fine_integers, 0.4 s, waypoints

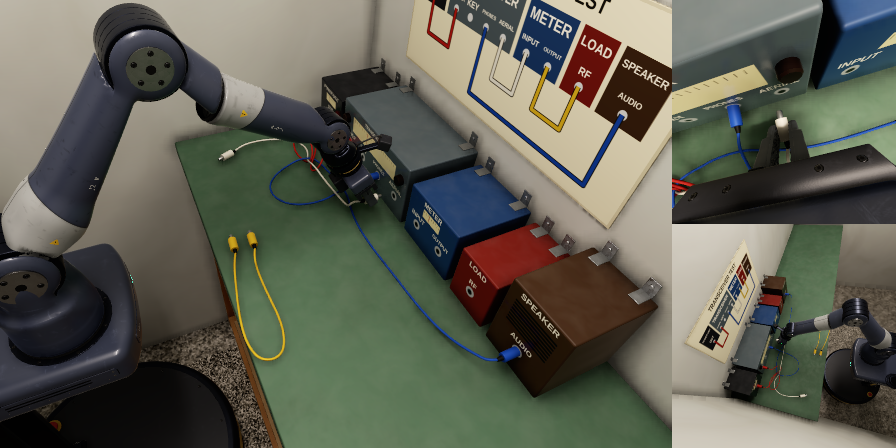R 685 50 57, 47 0 -88, 0 -100 0, 16. Base. Camera 294 -584 730, 31 62 -72, 91 -41 4
68458,4971,5661,-30460,-60,-7679,1564,0,0,0

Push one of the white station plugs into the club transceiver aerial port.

68796,4824,5720,-30454,-54,-7757,0,5,-1,1
